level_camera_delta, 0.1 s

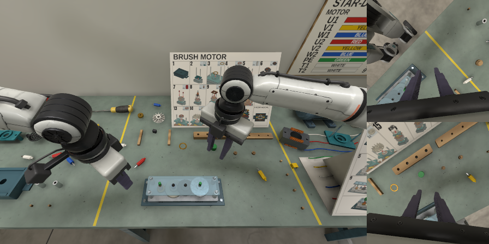R 110 450 277, 0 100 0, 77 0 -64, 38. L -173 435 176, 3 100 4, -82 0 58, 38. Base. Head 0 48. Camera 530, 0 74 67, 100 0 0

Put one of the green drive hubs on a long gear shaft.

R509517547501486500501 L438504516503465499500 B500500500
